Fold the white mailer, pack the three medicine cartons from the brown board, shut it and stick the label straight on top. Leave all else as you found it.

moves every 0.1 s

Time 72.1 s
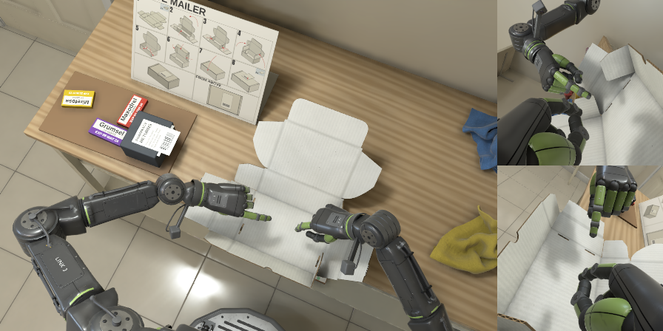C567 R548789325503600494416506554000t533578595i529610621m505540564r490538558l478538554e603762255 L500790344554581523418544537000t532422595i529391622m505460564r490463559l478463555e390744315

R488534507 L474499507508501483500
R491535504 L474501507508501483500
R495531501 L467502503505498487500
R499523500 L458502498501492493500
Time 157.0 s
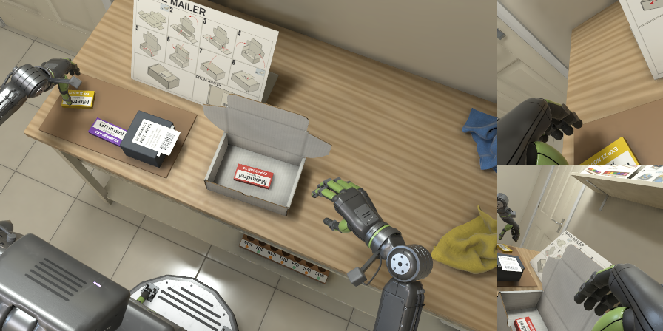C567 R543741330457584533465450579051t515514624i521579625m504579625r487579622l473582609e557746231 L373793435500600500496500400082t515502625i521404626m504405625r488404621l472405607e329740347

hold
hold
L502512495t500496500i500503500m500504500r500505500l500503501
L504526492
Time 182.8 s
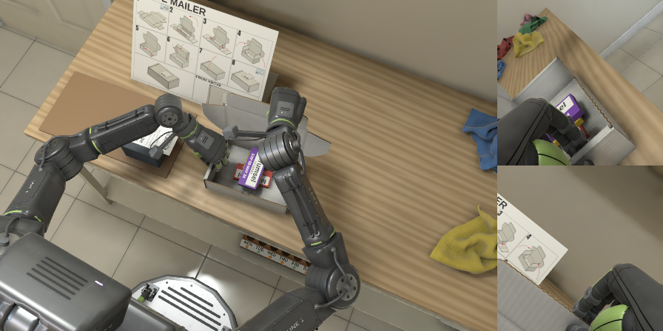C567 R519740390502592539520461590000t516538624i520551625m505550624r488549622l472550609e545742289 L477797376503600498411503545004t515463624i521443625m505445625r487448622l472448609e386761364

Rl502498499 L499502499
Re504492498
Re508485495
Re509481494
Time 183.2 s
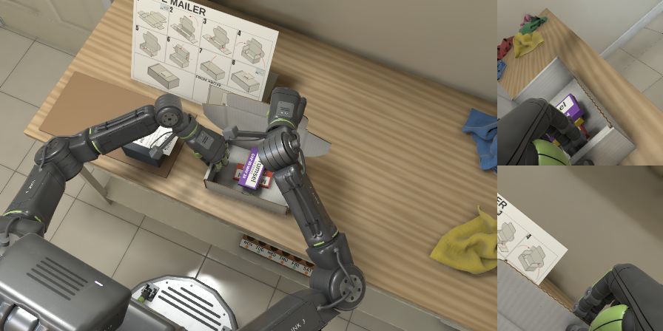C567 R519740390502592539520461590000t516538624i520551625m505550624r488549622l473551609e546738288 L477797376503600499411503545004t515463624i521443625m505445625r487448622l472448609e386761364

R500498499e508479495
R501498498e508481493
R500499496506501499500e507494490
R498501493514501497500
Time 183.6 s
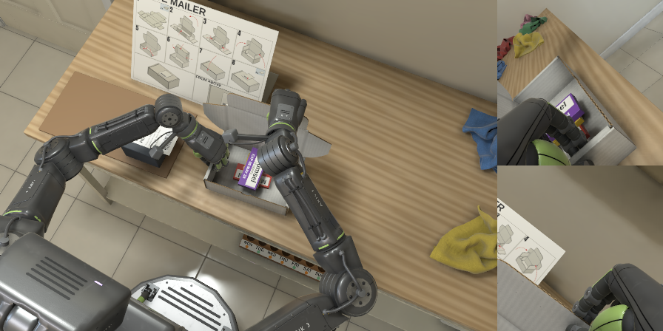C567 R519740390502590543520458588000t516537624i520551625m505550624r488548622l473550609e550732284 L477797376503600499411503545004t515463624i521443625m505445625r487447622l472448609e386761364

R497502491517500496500
R497503491518500496500
R497505491518500496500
R496506491518500496500
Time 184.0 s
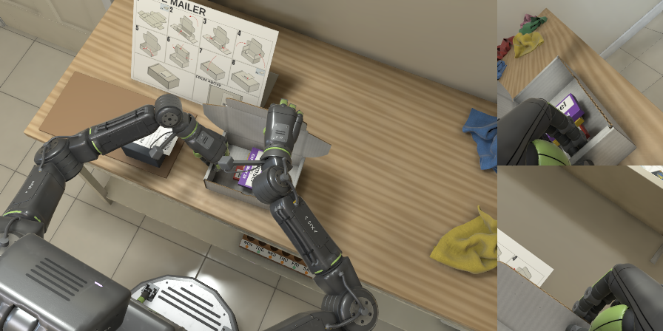C567 R518740386508574567516433572000t516537624i520552626m505551624r488549622l473551609e552742276 L477797376503600499411503545004t515463624i521443625m505445625r487447622l472448609e386761364

R496508492518500496500
R496509492518500496500
R496510492519501497500e489537484
R496512492519501497500
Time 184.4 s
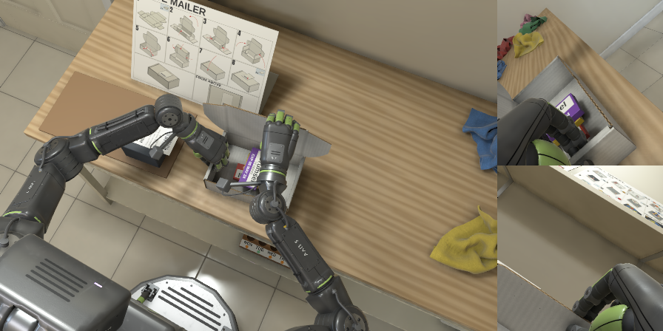C567 R518742383512552585511415551000t515538624i520552626m505551624r488549622l473552610e550755268 L477797376503600499411503545004t515463624i521443625m505445625r487447622l472448609e386761364

R495513492519500497500
R494514490518500497500
R494517488517500497500t502521492m500497499r500495497l502497499
R493520487516500498500
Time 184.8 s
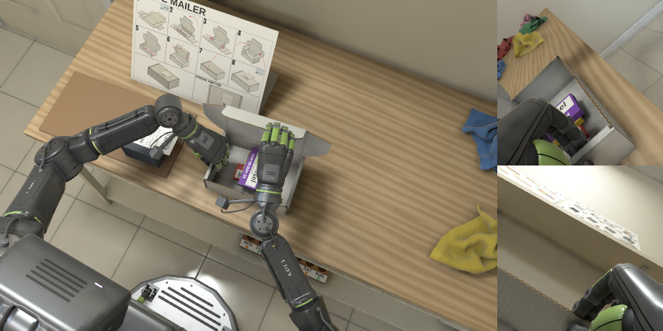C567 R516746379514531594506405530000t515538623i520552626m505551624r487549622l473552610e541773260 L477797376503600499411503545004t515463624i521443625m505445625r487447622l472448609e386761364

R494525488514501498500e466538482
R495529491512501498500e473526486
R497531497511500499500
R499531502511500499500i499488495m500496498r502494497l499500500
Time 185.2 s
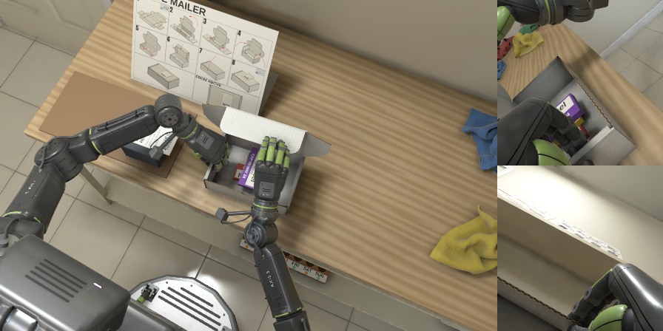C567 R515757375516509598502400509000t514537624i520550625m505551624r486550622l474549609e531784253 L477797376503600499411503545004t515463624i521443625m505445625r487447622l472448609e387761364

R498522502508499499500
R498511501
hold
hold
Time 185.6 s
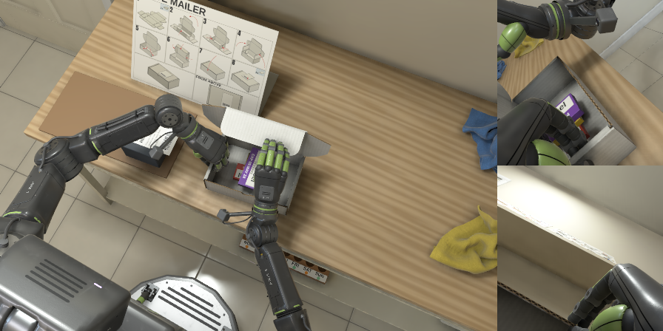C567 R515760375516503599500400503000t514537624i519550625m504552625r487552622l473550609e531784255 L477797376503600499411503545004t515463624i521443625m505445625r487448622l472448609e387761364

R498498502491500504500t504519492i501490496r502494497 Lt501482493i500510496m500507497r501504498
R498490503484500505500t501508497i501496498m500498499r501497499 Lt500492498i500504499m500503499r500502499
R497486501483499505500t500499500i499501500m500501500r500501500l500501500 Lt500501500i500499500m500499500r500499500l500499500
R496485499485499504500t500497500i499503500m500503500r499504500l500503500 Lt500502500i499497500m500497500r500497500l500497500
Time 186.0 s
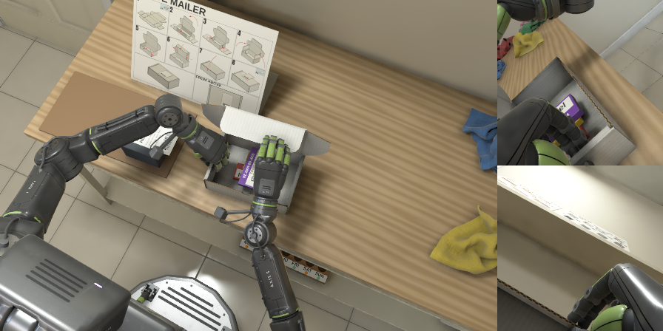C567 R515756375515523596505403522002t514535624i519552625m504553624r487552622l473551609e528786253 L477797376503600499411503545007t515465624i521442625m504444626r487447622l472447609e386761364

R497485499485499504500t500496500i499505500m500506500r500505500l500505500 L498496499t500504500i500495500m500495500r500495500l500495500
R498485498484500504500t501488500i499516500m500514501r500513500l499514500 L498486498t500509500i500490500m500487500r500487500l500487500
R498485495484500504500t501492500i501516499m500512501r501510499 L498477498i500490500m500490500l500489500
R498483492485500504500i501516499r501509500l500509500 L497476497t500505500i500495500r500491500
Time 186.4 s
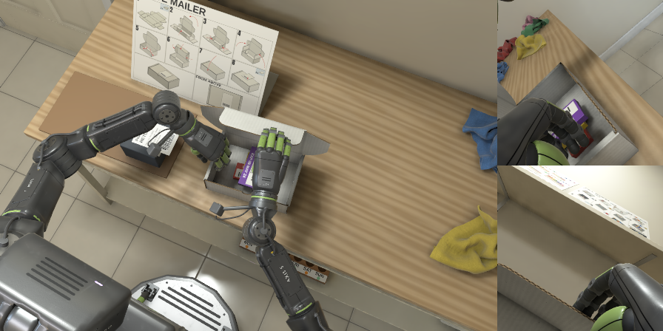C567 R514750374513545589510411543026t514526624i519567625m504566625r487564621l472564609e540775257 L476791375503600499411503545026t515473624i521432625m504433625r487435622l472435609e386760365

R496482488487500503500i502504500r500505500l501507500 L494480498498496499500l501494500
R494483484489500502500i501498501e520472505 L491486499495491497500
R503488482492499506500r500502500l500504500e518476494 L491491500493488495500l500497500e482502498
R519494482493499512500 L494495501492486495500
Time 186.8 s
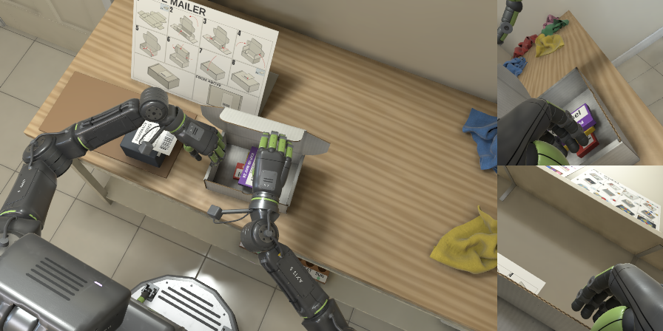C567 R514744367508558581516419557027t515526624i521568626m504567625r487568622l473570609e549763257 L473785375509599492406511531027t515474624i521432625m504432626r487433622l473430609e380759365

R530497483493499516500 L497496503491485495500
R533498484494499517500 L497497503491485495500
R534499485494499517500 L497498503491485495500
R533500487493499517500 L497498503492485495500
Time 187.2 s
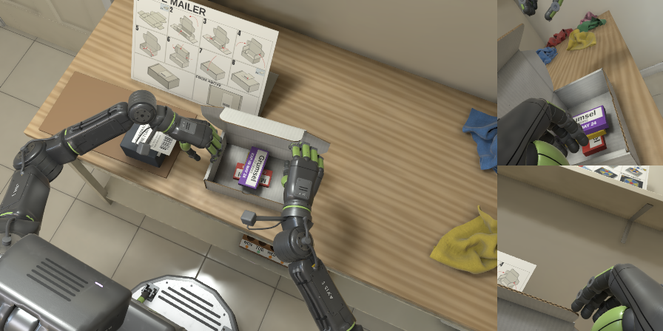C567 R528744360491566575534432565027t515526624i521567626m504567625r488568622l472570609e556753244 L473784376519596481402521506027t515474624i521432625m504432626r487432622l472430609e374762362

R535501488493499516500 L497498503492485495500
R539503488494499516500 L497498503491485495500
R541506489494498516500 L497498503491485495500
R541508491494498516500 L497498503492486495500
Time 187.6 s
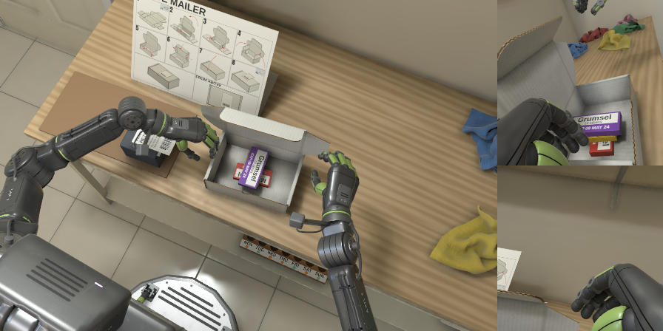C567 R545747356472568567547449572027t515526624i521567626m504567625r488568622l472570609e559741232 L472784377532591475406527480027t515474624i521432625m504432626r487432622l472430609e368765359

R538510493493499516500 L497498503492486495500
R532511497493500516500 L497498503492485496500
R523511502494499517500e502495507 L497498503492485495500
R513512509494499517500e502502516 L497498502491485495500
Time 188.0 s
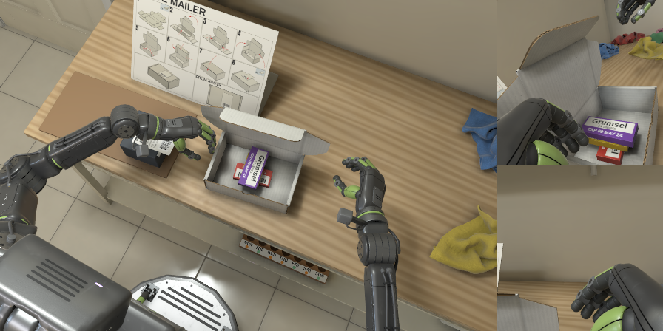C567 R558752355454565561557469576027t515526624i521567626m504567625r488568622l472570609e560735231 L472783379544585472415530456027t515474624i521432625m504432626r487432622l472430609e363768355

R508512516494499516500 L496499502491485495500
R505513523493498516500 L496498503492485495500
R503513530493499517500 L497498502491485495500
R502514537494499516500 L497498502491485495500
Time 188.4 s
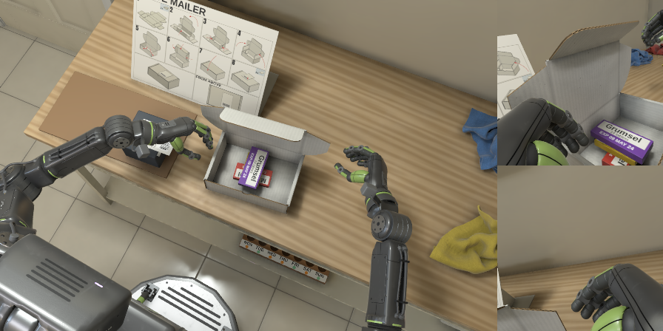C567 R560758367437557553560492580027t515526624i521567626m504567625r488568622l472570609e560740245 L471782380557578473430528434027t515474624i521432625m504432626r487432622l472430609e359771350

R501511533495499512500 L497498501491485495500
R499505517497500506500 L497497501491485495500
L497497501492485495500
L497497500492484495500
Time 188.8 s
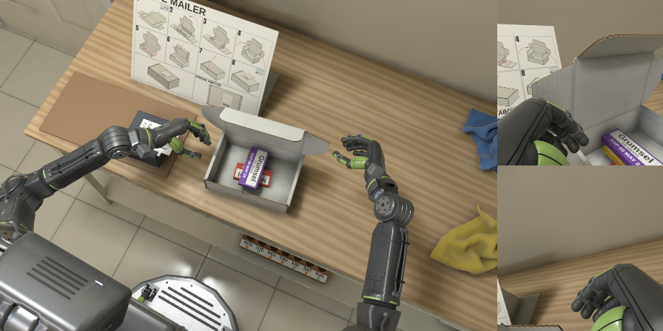C567 R560760374432553550560500580027t515526624i521567626m504567625r488568622l472570609e558743257 L471781381568570478450523416027t515474624i521432625m504432626r487432622l472430609e358777344

L498498500491484495500
L498499502491485495500
L498498502491485495500
L498498501491485495500
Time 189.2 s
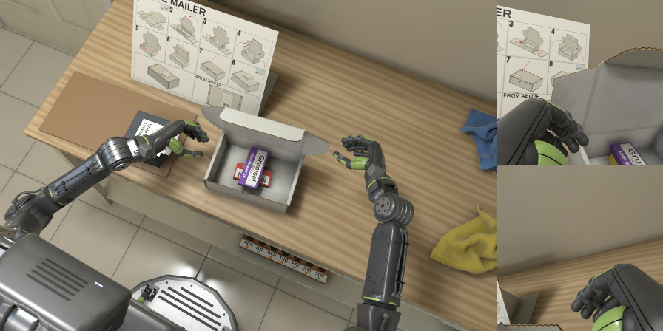C567 R560760374432553551560500580027t515526624i521567626m504567625r488568622l472570609e558743256 L470780383578561486473513405027t515474624i521432625m504432626r487432622l472430609e362785336

L498498501492485495500
L497497501492485495500
L496494504492486495500
L495488512494489496500
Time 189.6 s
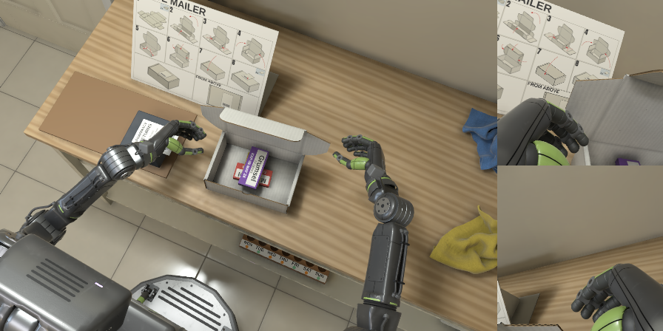C567 R560760373432553551560500580027t515526624i521567626m504567625r488568622l472570609e558743256 L470778385584554497495502400027t515474624i521432625m504432626r487432622l472430609e370792328

L492480522496493498500
L488472531
L486468537
L485468540
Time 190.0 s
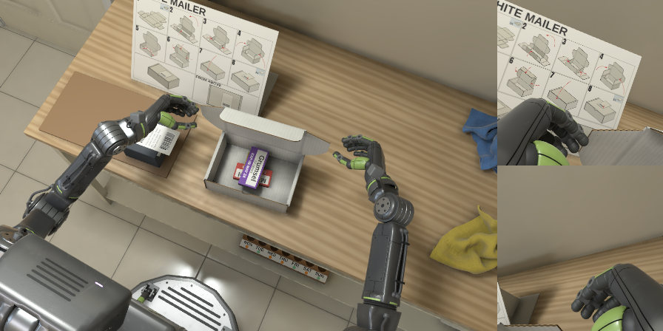C567 R560760374432553551560500580027t515526624i521567626m504567625r488568622l472570609e558743256 L465766399585553499499500400027t515474624i521432625m504432626r487432622l472430609e372787337

L487475532
L492487515
L497496502
hold
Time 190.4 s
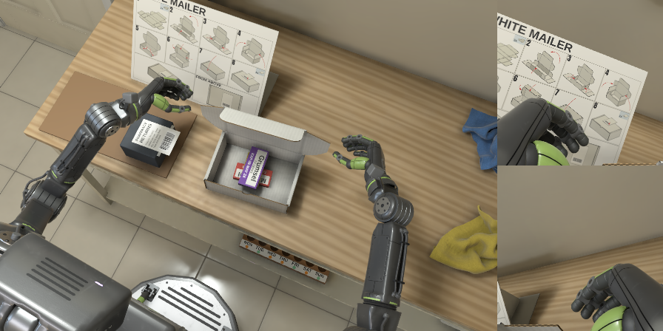C567 R560760373432553551560500580027t515526624i521567626m504567625r488568622l472570609e558743256 L462761406585553499499500400027t515474624i521432625m504432626r487432622l472430609e372782344

hold
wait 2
L499500500
R498498500
hold
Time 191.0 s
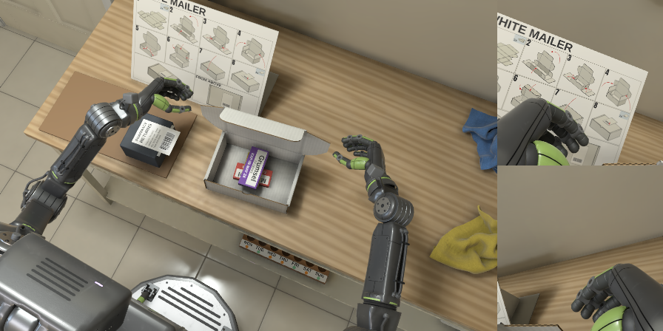C567 R560760374432553551560500580027t515526624i521567626m504567625r488568622l472570609e558743256 L462762406585553499499500400027t515474624i521432625m504432626r487432622l472430609e372782344

hold
hold
R501499505500499500500 L499499499500499500500
R501500510500498500500 L500499499
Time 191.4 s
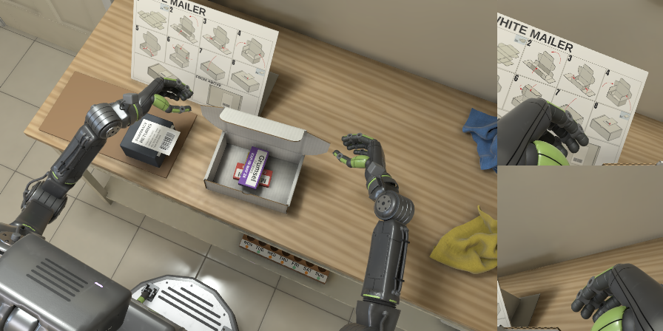C567 R561760375431553550559500581027t515526624i521567626m504567625r488568622l472570609e558744258 L462762406585553500500500400027t515474624i521432625m504432626r487432622l472430609e372783344

R492503510 L508503497500499500500
R482507508 L516507494
R478509506 L520509492
R479508505e499501502 L519509492
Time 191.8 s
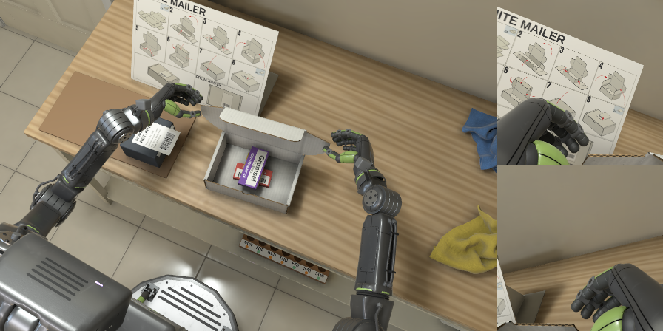C567 R555763379431553549558500581027t515526624i521567626m504567625r488568622l472570609e556745261 L469765404584553500501500400027t515474624i521432625m504432626r487432622l472430609e377785342

R487504503 L511505495
R495500501
hold
L499499500
Rt500505500i500494500m500495500r500495500l500495500 Lt500496501i500503501m500505500r500506500l500505500
